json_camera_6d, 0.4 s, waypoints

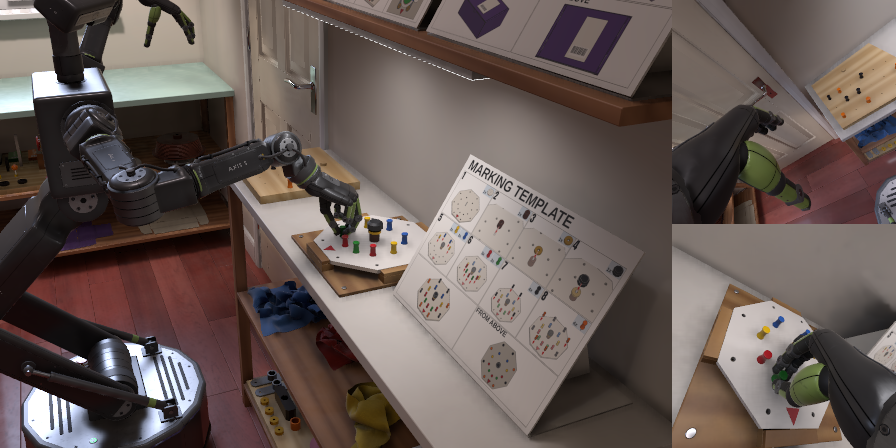R 12 10 1464, 9 90 42, 99 -11 2, 3, tips 15 38 124, 24 57 126, 6 55 125, -10 43 56, -22 42 51. L -448 -490 1852, 0 91 42, -92 16 -35, 96, tips 15 12 123, 21 -106 124, 4 -106 125, -13 -107 122, -28 -104 102. Base. Camera 685, 0 -91 -42
{"right": {"position": [0.012, 0.010, 1.464], "rotation": [-0.062, -0.421, 0.905, 0.994, -0.105, 0.020], "gripper": 0.003, "thumb": [0.015, 0.038, 0.124], "index": [0.024, 0.057, 0.126], "middle": [0.006, 0.055, 0.125], "ring": [-0.010, 0.043, 0.056], "little": [-0.022, 0.042, 0.051]}, "left": {"position": [-0.448, -0.490, 1.852], "rotation": [0.385, 0.392, -0.836, -0.923, 0.164, -0.348], "gripper": 0.096, "thumb": [0.015, 0.012, 0.123], "index": [0.021, -0.106, 0.124], "middle": [0.004, -0.106, 0.125], "ring": [-0.013, -0.107, 0.122], "little": [-0.028, -0.104, 0.102]}, "base": [0.000, 0.000, 0.000]}

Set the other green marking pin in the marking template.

{"right": {"position": [0.014, -0.001, 1.458], "rotation": [-0.063, -0.411, 0.909, 0.995, -0.098, 0.025], "gripper": 0.016, "thumb": [0.015, 0.030, 0.124], "index": [0.024, 0.064, 0.125], "middle": [0.006, 0.063, 0.125], "ring": [-0.010, 0.041, 0.059], "little": [-0.021, 0.040, 0.053]}, "left": {"position": [-0.446, -0.490, 1.852], "rotation": [0.385, 0.392, -0.836, -0.923, 0.164, -0.348], "gripper": 0.096, "thumb": [0.015, 0.012, 0.123], "index": [0.021, -0.106, 0.124], "middle": [0.004, -0.106, 0.125], "ring": [-0.013, -0.107, 0.122], "little": [-0.028, -0.104, 0.102]}, "base": [0.000, 0.000, 0.000]}
